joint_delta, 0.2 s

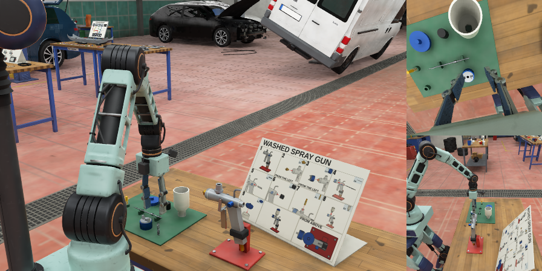R joints -25 30 6 106 -5 44 -146, 443 235 85, 0 -1 -100, 0 -100 1, 58. Torso joints 390. Base. Camera -471 -679 743, 75 58 -31, 61 -79 0

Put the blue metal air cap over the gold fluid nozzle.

R504518515508486475442500
